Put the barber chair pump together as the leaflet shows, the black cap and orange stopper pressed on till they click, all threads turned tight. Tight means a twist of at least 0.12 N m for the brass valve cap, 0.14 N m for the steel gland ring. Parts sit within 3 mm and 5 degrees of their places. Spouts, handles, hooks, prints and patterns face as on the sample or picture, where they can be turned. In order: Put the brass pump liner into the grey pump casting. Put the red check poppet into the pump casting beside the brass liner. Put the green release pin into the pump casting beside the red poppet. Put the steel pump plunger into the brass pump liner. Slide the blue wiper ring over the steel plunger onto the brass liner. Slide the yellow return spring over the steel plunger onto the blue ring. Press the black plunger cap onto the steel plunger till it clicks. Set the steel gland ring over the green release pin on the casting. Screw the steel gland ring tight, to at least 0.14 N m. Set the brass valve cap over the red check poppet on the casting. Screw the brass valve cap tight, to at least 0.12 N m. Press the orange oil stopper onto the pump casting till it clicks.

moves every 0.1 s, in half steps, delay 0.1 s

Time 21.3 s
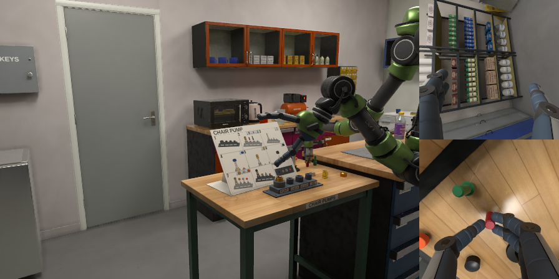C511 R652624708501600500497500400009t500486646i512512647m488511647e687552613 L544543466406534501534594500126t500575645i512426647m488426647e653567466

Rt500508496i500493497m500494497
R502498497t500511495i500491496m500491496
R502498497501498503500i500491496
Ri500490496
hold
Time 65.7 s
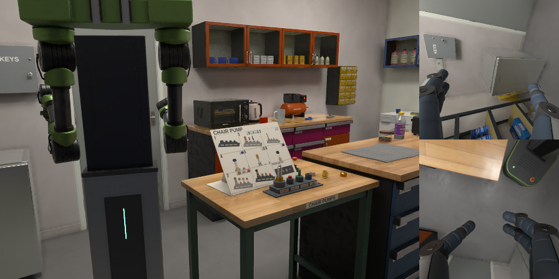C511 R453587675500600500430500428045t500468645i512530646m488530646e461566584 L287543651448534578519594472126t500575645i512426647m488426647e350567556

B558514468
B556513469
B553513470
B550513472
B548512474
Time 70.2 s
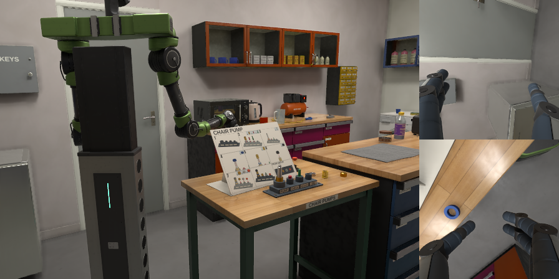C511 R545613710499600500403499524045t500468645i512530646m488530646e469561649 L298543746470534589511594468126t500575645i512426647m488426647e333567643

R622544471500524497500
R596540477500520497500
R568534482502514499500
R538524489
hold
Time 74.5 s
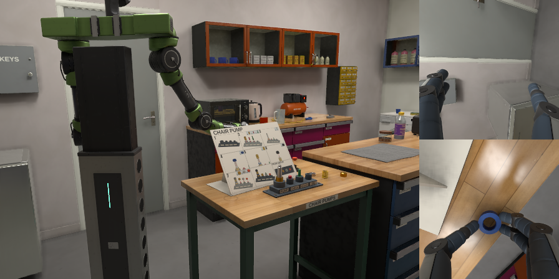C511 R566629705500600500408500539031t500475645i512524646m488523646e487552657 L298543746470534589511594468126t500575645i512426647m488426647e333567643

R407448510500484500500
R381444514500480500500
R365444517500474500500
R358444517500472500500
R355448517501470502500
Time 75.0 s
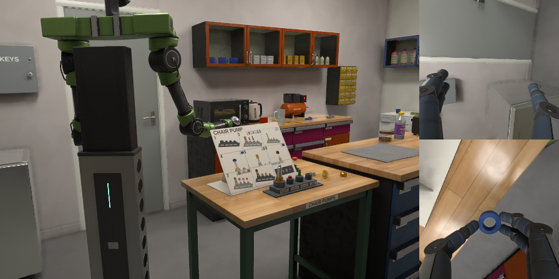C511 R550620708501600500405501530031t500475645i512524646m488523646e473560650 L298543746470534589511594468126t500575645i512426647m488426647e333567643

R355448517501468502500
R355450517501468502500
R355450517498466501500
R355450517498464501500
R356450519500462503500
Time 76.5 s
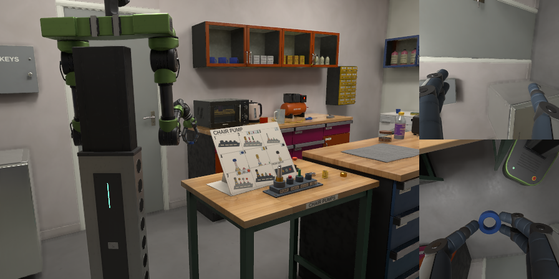C511 R467591719501600500411501455031t500475645i512524646m488523646e448567631 L298543746470534589511594468126t500575645i512426647m488426647e333567643

R371464517501458502500
R394476514501466502500
R420490510500474503500
R450496506
hold
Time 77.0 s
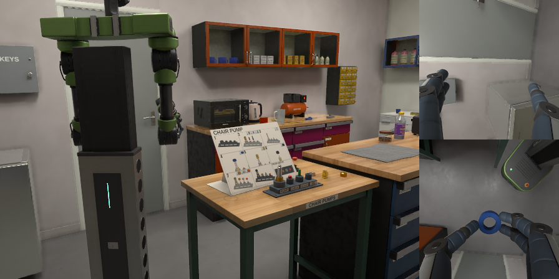C511 R444584723501600500425501433031t500475645i512524646m488523646e445567634 L298543746470534589511594468126t500575645i512426647m488426647e333567643

hold
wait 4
R503500497
hold
hold
B499500501
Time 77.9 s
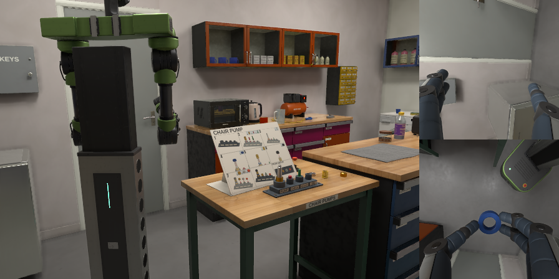C511 R441585723500600500428500431031t500475645i512524646m488523646e445567635 L298543746470534589511594468126t500575645i512426647m488426647e333567643

B496499502
B491497504
B485495507
B480494510
B476493512
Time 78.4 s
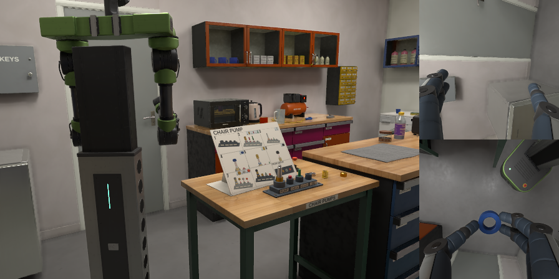C511 R440585720500600500429500430031t500475645i512524646m488523646e445567632 L296543741468534588512594468126t500575645i512426647m488426647e334567639

B471491514
B466489516
B462488519
B458487521
B454485523
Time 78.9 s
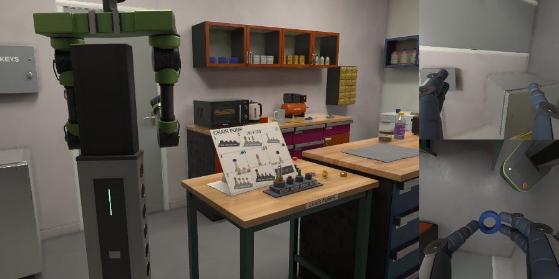C511 R437585705500600500433500426031t500475645i512524646m488523646e448567619 L293543718463534587514594469126t500575645i512426647m488426647e336567620

B450484525
B446482527
B443481528
B440480530
B437480531
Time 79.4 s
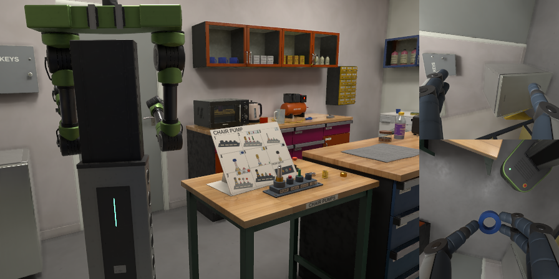C511 R436585682500600500440500420031t500475645i512524646m488523646e454567598 L291543681456534583517594470126t500575645i512426647m488426647e342567588

B434478533
B432477534
B430476535
B428476536
B426476536
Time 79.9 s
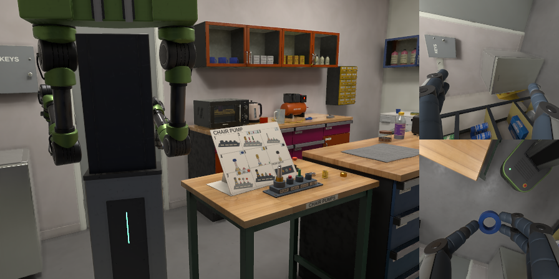C511 R436585652500600500450500413031t500475645i512524646m488523646e464567571 L293543633446534577520594472126t500575645i512426647m488426647e355567548

B426475537
B425475537
B425475538
R504500501 B424475538
B425474538
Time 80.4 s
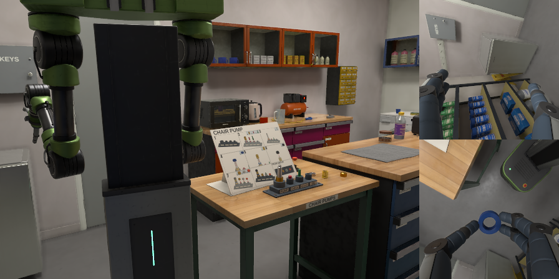C511 R441585618500600500462500408031t500475645i512524646m488523646e479567542 L301543581436534569524594475126t500575645i512426647m488426647e374567506

B425475537
B426475536
B427476536
B429476536
B432477535
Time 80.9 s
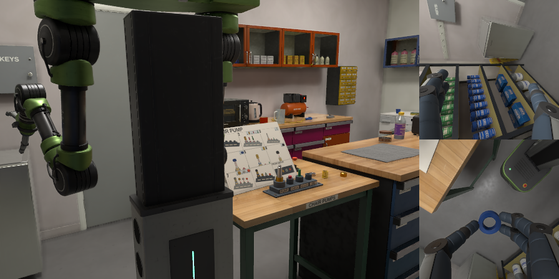C511 R451585586500600500474500403031t500475645i512524646m488523646e499567516 L317543531428534560527594479126t500575645i512426647m488426647e399567466

B434478533
B436479532
B438480530
B441481529
B445482527
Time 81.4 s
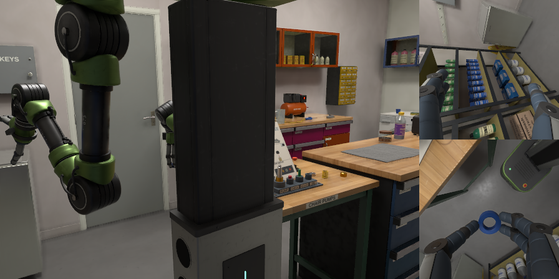C511 R463585560500600500486500401031t500475645i512524646m488523646e518567495 L336543490421534551529594482126t500575645i512426647m488426647e425567433

B448483526
B452484524
B456486522
B460487520
B465489518
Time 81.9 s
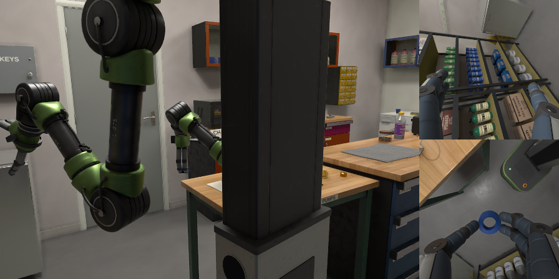C511 R474585541500600500494500400031t500475645i512524646m488523646e535567481 L354543460417534544530594485126t500575645i512426647m488426647e448567411

B469490515
B474492513
B478494510
B484495508
B489496506
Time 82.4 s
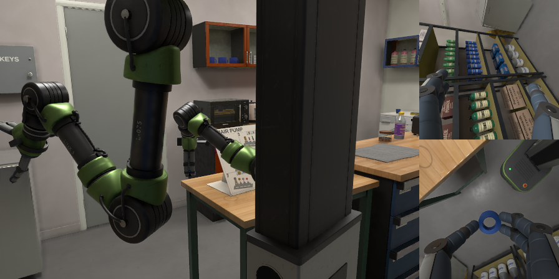C511 R480585530500600500499500400031t500475645i512524646m488523646e545567473 L364543444415534540531594486126t500575645i512426647m488426647e462567398

B494498504
B497498501
B497494500
B495487501
B491479502
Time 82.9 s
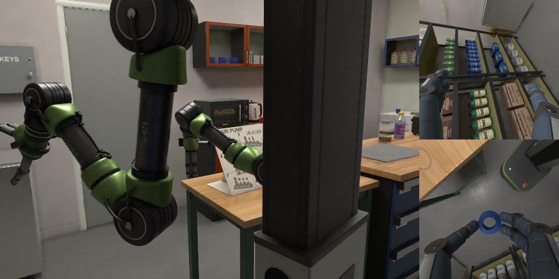C511 R482585529500600500500500400031t500475645i512524646m488523646e549567472 L366544442415534539531594486126t500575645i512426647m488426647e466567396

B488471502
B484464503
B482458503
B479452504
B477446504
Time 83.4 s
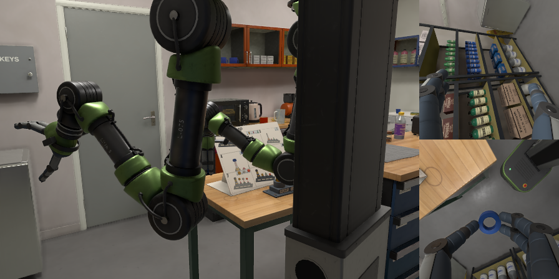C511 R499585535500600500501500400031t500475645i512524646m488523646e564567477 L385543446414534539531594487126t500575645i512426647m488426647e482567401

B475442505
B474438505
B473435505
B472432505
B471431505
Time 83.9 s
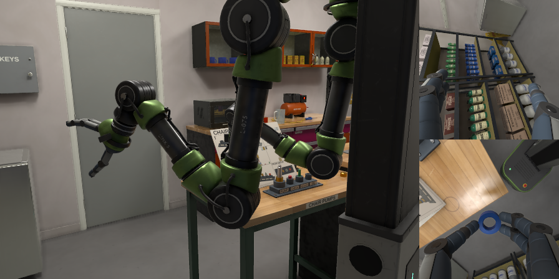C511 R529585546500600500503500400031t500475645i512524646m488523646e594567489 L416543455414534537532594487126t500575645i512426647m488426647e513567411

B471430506
B471431506
B471432506
B472434505
B473436505
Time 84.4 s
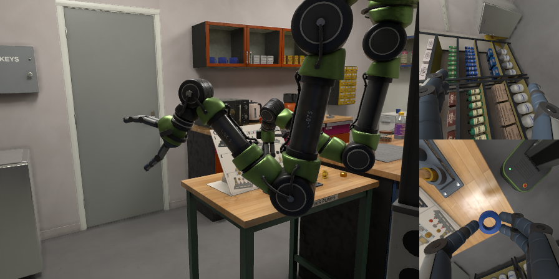C511 R562585559500600500505500400031t500475645i512524646m488523646e628567503 L452543466413534535532594488126t500575645i512426647m488426647e549567424

B475440504
B476445504
B479450504
B481456504
B484462503
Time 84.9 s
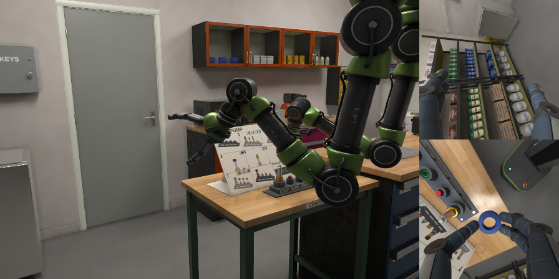C511 R590585570500600500506500400031t500475645i512524646m488523646e657567516 L481543476412534534532594488126t500575645i512426647m488426647e580567435

B487470502
B490477502
B493484502
B497491501
B500494501
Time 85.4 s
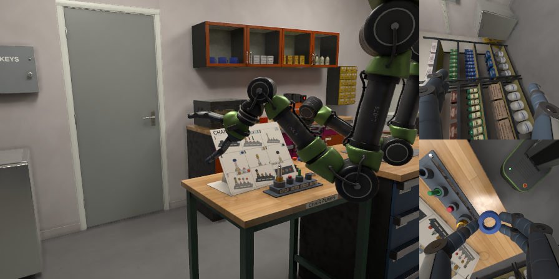C511 R602585575500600500507500400031t500475645i512524646m488523646e672567522 L494543480412534533532594488126t500575645i512426647m488426647e595567441

B503490502
B505480505
B507468508
B509457511
B512449512
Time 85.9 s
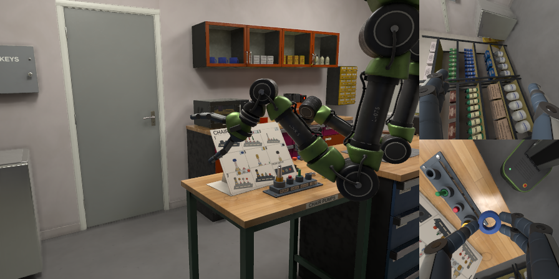C511 R604584581500600500509500400031t500475645i512524646m488523646e675567529 L496544484412534532533594489126t500575645i512426647m488426647e599567447

B514442514
B515437516
B516433517
B516432517
B516432517
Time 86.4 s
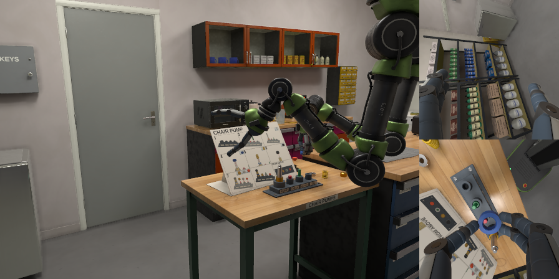C511 R614585608500600500514500401031t500475645i512524646m488523646e687567557 L512543504410534527533594491126t500575645i512426647m488426647e616567471

B516433517
B515436516
B514441515
B512448513
B511456511
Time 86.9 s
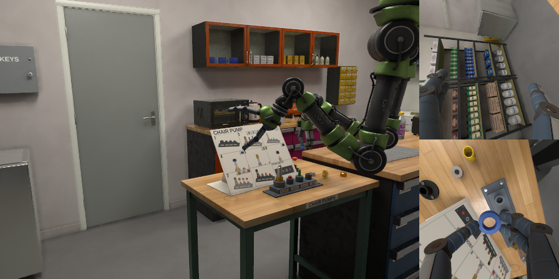C511 R623585635500600499520500402031t500475645i512524646m488523646e699567588 L528543526408534522533594492126t500575645i512426647m488426647e632567498

B508466509
B506477506
B503487503
hold
hold
